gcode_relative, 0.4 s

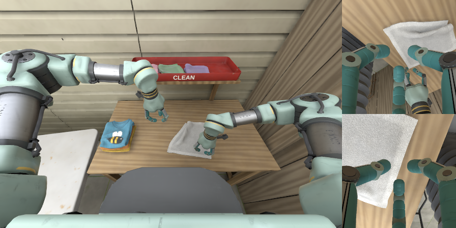R 386 -181 88, 0 0 -100, -92 38 1, 28, tips 0 -22 147, 19 11 146, -19 11 147. L 467 57 268, 4 -14 -99, 99 -10 6, 30, tips 0 23 147, 20 -12 147, -20 -11 146. Base. Head 0 48. Camera 105 -1 701, 67 0 -75, 0 -100 0

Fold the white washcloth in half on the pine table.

T1 G91 G1 X-6.6 Y-24.9 Z-3.4 A0.3 B0.0 C-0.9 S32.4
T1 M100 (thumb) 0.0 -2.0 0.0
T1 M100 (index) 0.9 0.4 0.0
T1 M100 (middle) -2.3 0.9 0.0
T2 G91 G1 X-22.5 Y-16.9 Z-78.4 A2.1 B1.4 C4.6 S31.4
T2 M100 (thumb) 0.0 0.9 0.0
T2 M100 (middle) -1.1 -1.1 0.0
